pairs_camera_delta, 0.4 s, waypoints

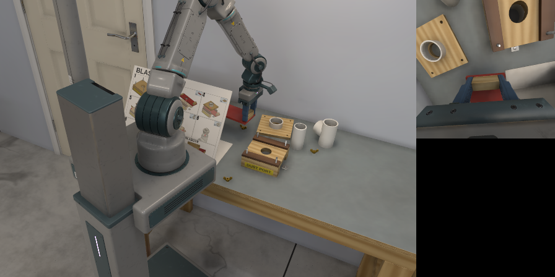R 159 -93 1520, -2 80 60, -56 48 -67, 49. Base. Camera 944, 2 -80 -59

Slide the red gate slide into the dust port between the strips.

position x=+103 y=+51 z=-103 rotation rx=+0.0 ry=-3.8 rz=-2.8 grip=-12 | base forward=+0 left=+0 turn_left=+0.0
